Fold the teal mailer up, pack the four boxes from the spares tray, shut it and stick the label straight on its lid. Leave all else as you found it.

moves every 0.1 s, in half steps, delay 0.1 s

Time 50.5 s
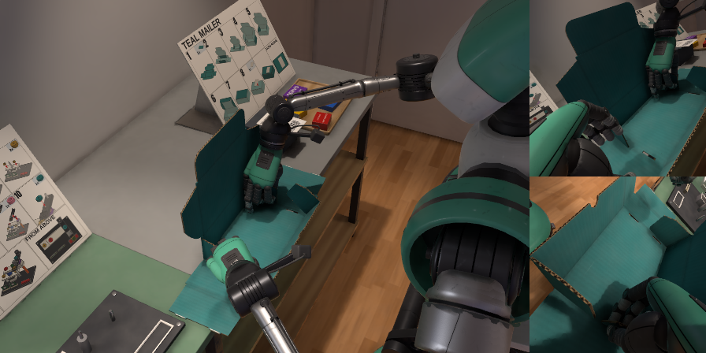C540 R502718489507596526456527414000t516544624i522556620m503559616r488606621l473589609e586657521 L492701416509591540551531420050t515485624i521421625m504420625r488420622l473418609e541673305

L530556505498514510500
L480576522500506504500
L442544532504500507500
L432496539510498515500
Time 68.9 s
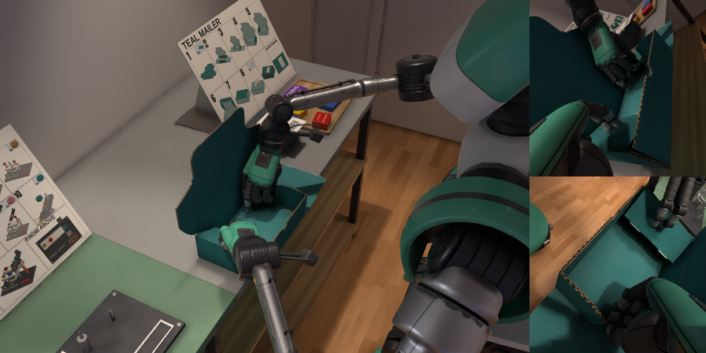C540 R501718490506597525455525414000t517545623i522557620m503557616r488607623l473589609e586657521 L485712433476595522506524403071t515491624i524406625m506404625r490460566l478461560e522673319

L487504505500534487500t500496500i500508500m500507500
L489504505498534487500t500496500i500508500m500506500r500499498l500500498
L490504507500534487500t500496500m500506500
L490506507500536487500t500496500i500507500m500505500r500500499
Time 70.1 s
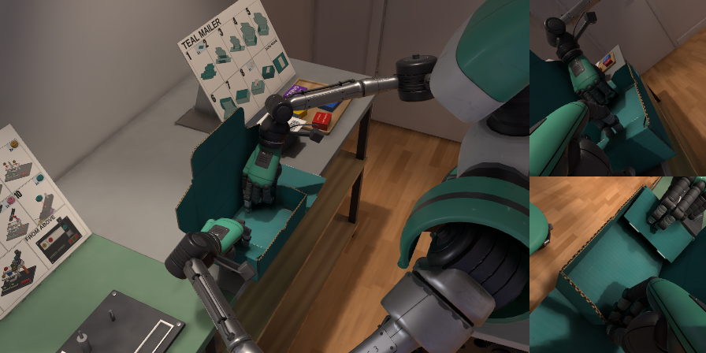C540 R501718490506597525455525414000t517545623i522556620m503557616r488607623l473589609e586657521 L483712436507596528462528412047t515480624i523418625m506417625r490459563l479461557e513674333

L500500500496502500500t500496500i500501500m501500500r500500502
L503492501485508501500t500495501i500499500m500499500
L508486503477512503500
L507488505471510505500t500497500
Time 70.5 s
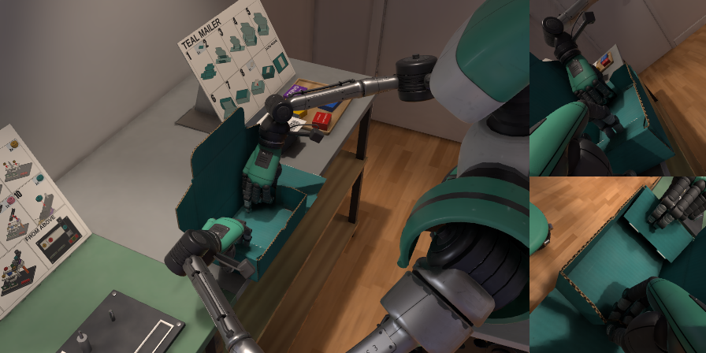C540 R501718490506597525455525414000t517545623i522557620m503557616r488607623l473589609e586657521 L483712435507597524460525412049t515482624i523418625m507417625r490459566l478461559e512673334

L507496505471508508500t500496500
L504504507470504511500
L501510506474502511500t499497500
L497508504484500508500t500497499i500503500m500503499r500500499
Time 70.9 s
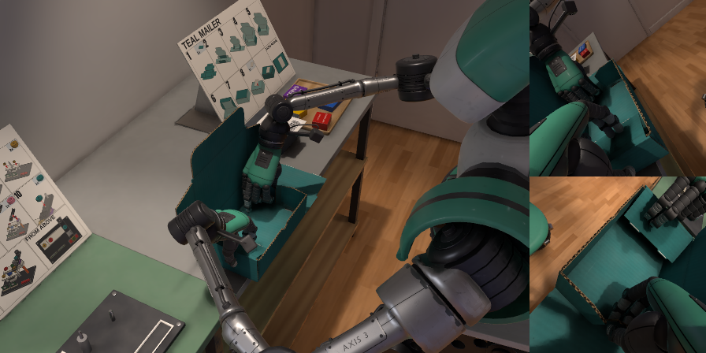C540 R501718490506597525455525414000t517545623i522556620m503557616r488607623l473589609e586657521 L485710435502600504454505411046t516478624i523418625m506416626r490459566l478461559e507669340

Lt500496499i500504500m500504499r500500498l501500499
Lr500500497
Ll500500498
Lt500498500i500504500m500505500l500500499
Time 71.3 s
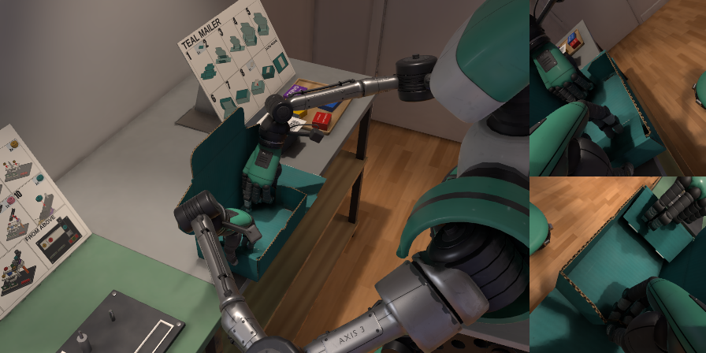C540 R501718490506597525455525414000t517545623i522556620m503557616r488607623l473589609e586657521 L485711435499600497454497411040t516473624i524419625m506417625r490459564l479461558e506668342

L498502501t500498500l500500499
hold
hold
L498512505493500504500t500497499i500504499m500505499
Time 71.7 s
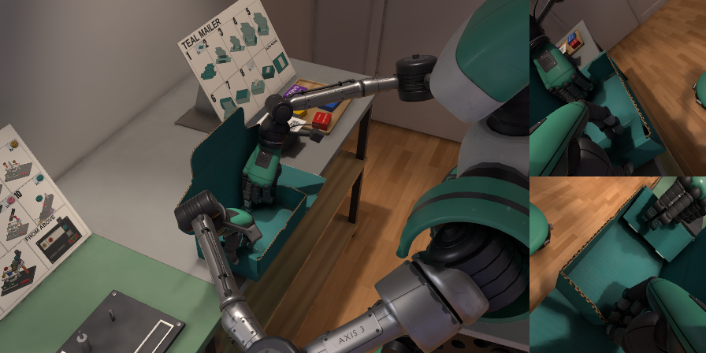C540 R501718490506597525455525414000t517545623i522556620m503557616r488607623l473589609e586657521 L485711436499600497454497411037t516472624i524421625m506419625r490460563l479461557e506668342

L501518511486500507500
L503520510479500511500i500503500
L502520508477500512500t500495499
L500520504479500511500t501493499m500501501r500500499
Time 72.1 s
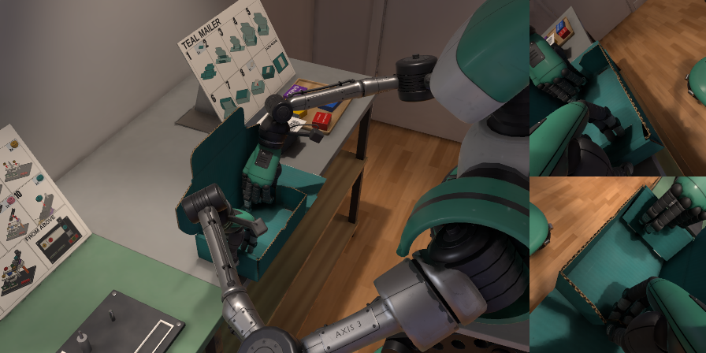C540 R501718490506597525455525414000t517545623i522557620m503557616r488607623l473589609e586657521 L485713436493599486455485412034t515473623i524425625m506423624r490460563l479461557e505668346

L499518503482500509500t501491499i500502500l500500499
L498510501488500506500t501490498i500503500m500502500
L497506499t501490497i500504499m500504499r500499499
L496504497t501489497i499505499m500505499
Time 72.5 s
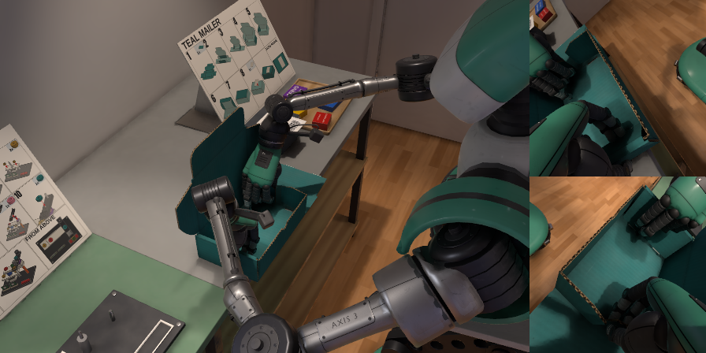C540 R501718490506597525455525414000t517545623i522557620m503557616r488607623l473589609e586657521 L485716436488596475456472414030t516470623i524426625m506424625r490460562l478461556e503667350

L496504497t501489497i499506499m500505499r500499499l501499499
L496502497t501490497m500505499
Lt501489497i500506499m500505499r500500499
Lt501489497i500507499m500506499l500500499
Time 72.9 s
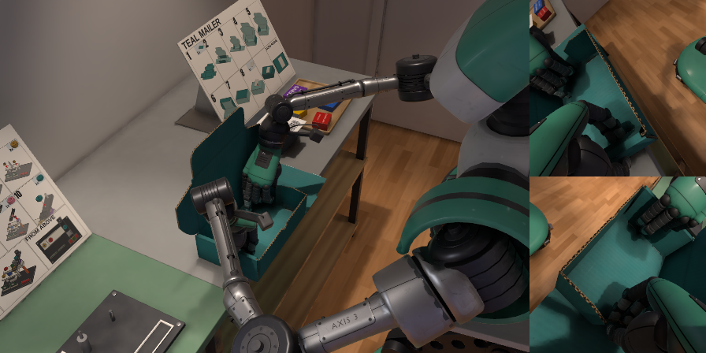C540 R501718490506597525455525414000t517545623i522556620m503557616r488607623l473589609e586657521 L484716435488596476456473414024t516466622i523428625m506427624r490459562l479460555e504667349

Lt501488497r500500499
Lt501486496i499508499m499508499
Lt501485495i499509499m499508498r500500499
Lt502483494i499510498m499510497l500500499
Lt502482494i499511498r499500499
Lt502480493m500511497
hold
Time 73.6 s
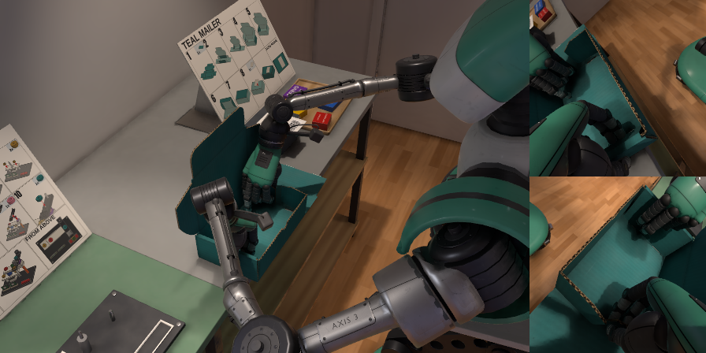C540 R501718490506597525455525414000t517545623i522556620m503557616r488607623l473589609e586657521 L485716435488596476456473414022t515465623i523429625m506428625r490459560l478460554e504667349

Lt503478491i499512497m500512496r500499499l500499499
Lt503477491i499513497m500513496
Lt503476490r500499499
Lt503475489i499513496m499512496r500500499
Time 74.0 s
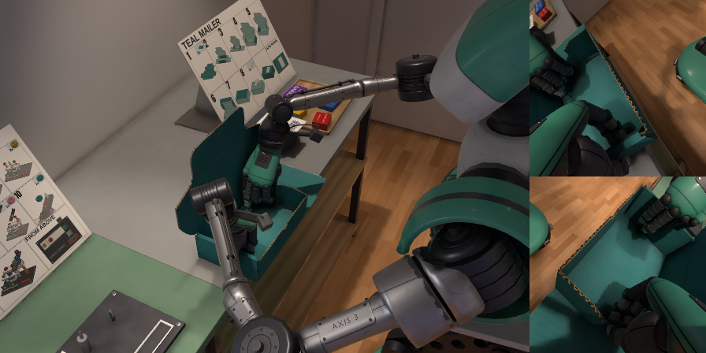C540 R501718490506597525455525414000t517545623i522556620m503557616r488607623l473589609e586657521 L484716435488596476456473414018t515464623i523432625m506431624r490458559l478459553e504667349

Lt503474488i499513496m499511496
Lt503474488m499511496r500500499l501500499
L500502504502502499500t503473488i498511497
L499500503511500495500t504472487i498511497m500509497
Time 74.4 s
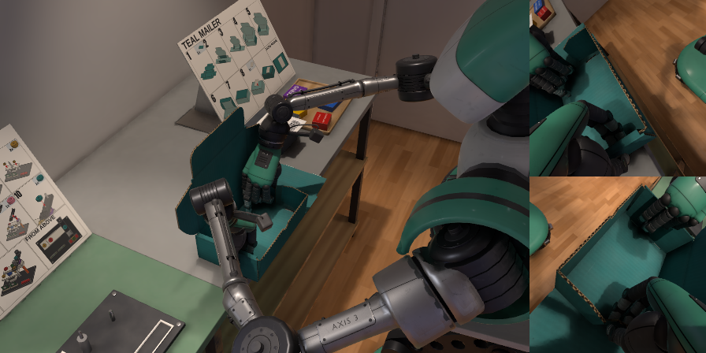C540 R501718490506597525455525414000t517545623i522557620m503557616r488607623l473589609e586657521 L484716434488596475456472414010t515461622i524436624m506436623r490458558l478459552e504667349

L498498501517500489500t504471486i498511497m500509497r500500499e505500475
L496496502521500487500t504469484i499512496m500509497
L496494502522500486500t504468483i499512496m500509497r500500499
L496494500527498486500t504466482i499513496m499510496l500499499
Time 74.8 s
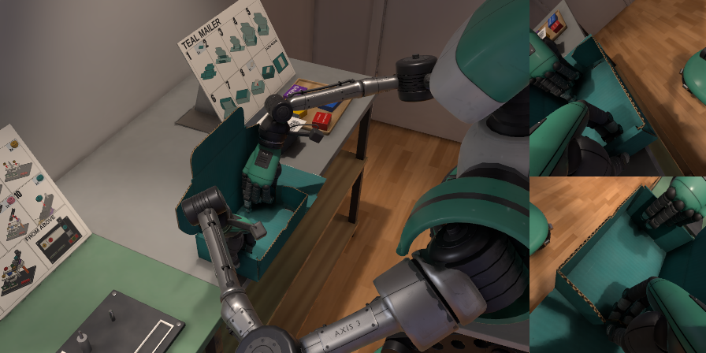C540 R501718490506597525455525414000t517545623i522556620m503557616r488607623l473589609e586657521 L484715434493599486454485413006t516460623i523439624m506439623r490457557l479459552e504667345

L496492500529498486500t504466481i498511496
L495492498528498484500
L495492498524498486500
L496494500515498490500
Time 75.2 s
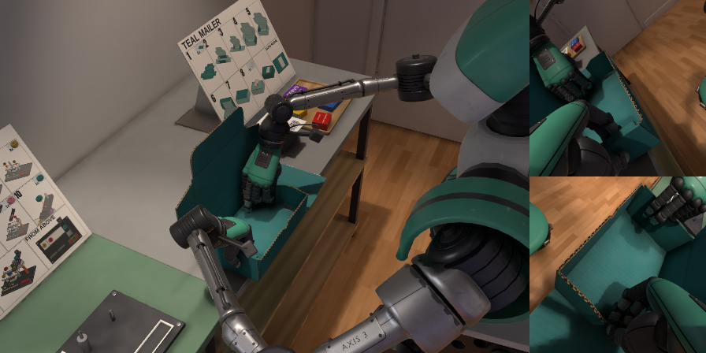C540 R501718490506597525455525414000t517545623i522556620m503557616r488607623l473589609e586657521 L484714434502600505453505412005t516460623i522440624m505440623r490456557l478458551e507669339

hold
L497496504
Lr500500499
L497498504499498498500t503471485i499509497m501506497
L500504504494498501500t502477489i500506498m501503499
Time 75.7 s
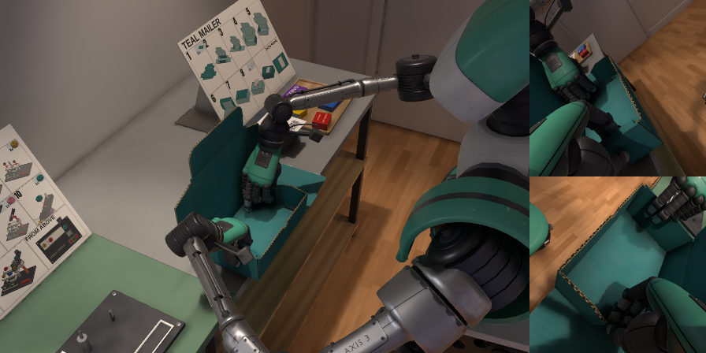C540 R501718490506597525455525414000t517545623i522556620m503557617r488607623l473589609e586657521 L484714434504600509454510412005t516459623i522440624m505440623r490456557l478458551e509670338

L500510504488498504500t501481492i500504499m501501500
L500514504487498505500t500484493i500502499m500499500
L499518503488500504500t500486494i500501499m500499500
L499524503493500499500t500488495i500500499m500499500
